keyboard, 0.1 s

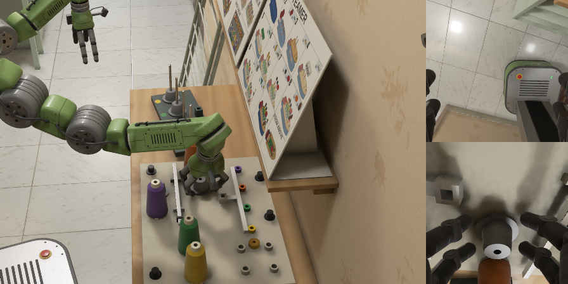R -14 1105 1231, -10 95 30, -95 0 -30, 50, tips 18 -33 147, 18 33 147, -18 33 147, -18 -33 146. L -423 1017 1822, 0 100 0, 38 0 -92, 126, tips 18 74 147, 18 -74 147, -18 -74 147, -18 74 147. Base. Camera 1144, 1 61 79, 100 -1 0

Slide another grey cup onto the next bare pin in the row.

-
